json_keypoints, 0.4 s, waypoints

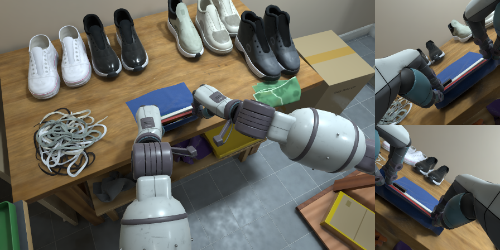R 749 -40 823, 38 7 -92, 91 15 38, 0, tips 19 48 155, 30 61 154, 5 63 155. L 750 121 822, 38 -7 -92, -91 17 -38, 0, tips 21 -48 153, 30 -65 156, 6 -60 154. Base. Camera 310 221 1495, 50 -25 -83, -43 -90 1
{"right": {"points": [703.2, -47.8, 934.3, 739.4, -41.5, 819.6, 757.6, -38.4, 827.3], "thumb": [18.7, 48.2, 154.8], "index": [29.7, 61.1, 154.3], "middle": [5.1, 62.6, 154.6]}, "left": {"points": [704.9, 129.7, 933.3, 740.8, 122.8, 818.6, 759.0, 119.5, 826.3], "thumb": [20.9, -47.6, 153.4], "index": [29.7, -65.1, 155.6], "middle": [6.4, -60.2, 154.1]}, "base": [0.0, 0.0, 0.000]}

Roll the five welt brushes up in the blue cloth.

{"right": {"points": [708.6, -47.1, 937.0, 742.1, -41.5, 821.4, 760.5, -38.4, 828.6], "thumb": [22.8, 69.1, 148.2], "index": [29.1, 51.3, 150.3], "middle": [5.9, 56.9, 151.8]}, "left": {"points": [709.8, 129.0, 935.1, 743.1, 122.6, 819.6, 761.4, 119.2, 826.8], "thumb": [23.3, -63.8, 147.8], "index": [28.9, -51.3, 150.5], "middle": [6.6, -56.1, 151.9]}}
